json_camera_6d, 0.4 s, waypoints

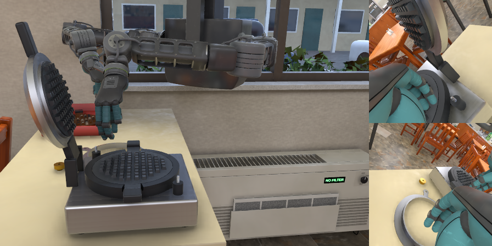R -272 -69 1110, -4 96 27, 64 23 -73, 37, tips 15 21 124, 24 72 125, 7 73 125, -10 40 66. L -186 20 837, 8 96 28, 9 -28 95, 36, tips 15 -21 125, 23 -73 126, 6 -72 125, -10 -41 66. Base. Camera 1261, 2 -96 -29
{"right": {"position": [-0.272, -0.069, 1.110], "rotation": [0.764, -0.151, 0.627, 0.644, 0.231, -0.729], "gripper": 0.037, "thumb": [0.015, 0.021, 0.124], "index": [0.024, 0.072, 0.125], "middle": [0.007, 0.073, 0.125], "ring": [-0.010, 0.040, 0.066]}, "left": {"position": [-0.186, 0.020, 0.837], "rotation": [-0.992, 0.050, 0.113, 0.094, -0.283, 0.954], "gripper": 0.036, "thumb": [0.015, -0.021, 0.125], "index": [0.023, -0.073, 0.126], "middle": [0.006, -0.072, 0.125], "ring": [-0.010, -0.041, 0.066]}, "base": [0.000, 0.000, 0.000]}

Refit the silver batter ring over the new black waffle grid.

{"right": {"position": [-0.240, -0.029, 1.078], "rotation": [0.905, -0.093, 0.415, 0.424, 0.274, -0.863], "gripper": 0.037, "thumb": [0.015, 0.021, 0.124], "index": [0.024, 0.072, 0.125], "middle": [0.006, 0.072, 0.126], "ring": [-0.010, 0.041, 0.065]}, "left": {"position": [-0.181, 0.022, 0.911], "rotation": [-0.983, 0.070, -0.172, -0.185, -0.292, 0.938], "gripper": 0.036, "thumb": [0.015, -0.021, 0.125], "index": [0.023, -0.073, 0.126], "middle": [0.006, -0.072, 0.125], "ring": [-0.010, -0.041, 0.066]}, "base": [0.000, 0.000, 0.000]}
